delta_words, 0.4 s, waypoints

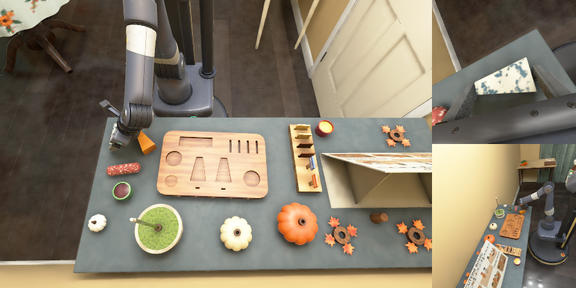R -331 707 349, -57 81 12, 21 0 98, 90. Base. Camera 734, 2 91 41, 100 -2 0

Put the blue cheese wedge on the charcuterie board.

R near 1 ccw 1 tipleft 1 close 5 B500500500
